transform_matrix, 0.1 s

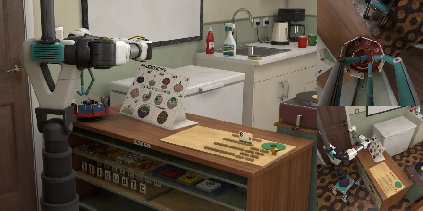R 535 94 965, 0 1 -100, 3 100 1, 18, tips 0 -15 199, 13 8 199, -13 8 199. Base. Camera -1827 -902 1543, 94 24 -25, 24 -97 0
matrix: -0.999 0.034 0.005 0.535 0.034 0.999 0.005 0.094 -0.004 0.005 -1.000 0.965; gripper: 0.018; thumb: 0.000 -0.015 0.199; index: 0.013 0.008 0.199; middle: -0.013 0.008 0.199
base: 0.000 0.000 0.000

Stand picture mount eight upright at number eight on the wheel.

matrix: -0.973 0.232 -0.004 0.511 0.232 0.973 0.004 0.008 0.005 0.003 -1.000 0.963; thumb: 0.000 -0.016 0.199; middle: -0.012 0.009 0.199
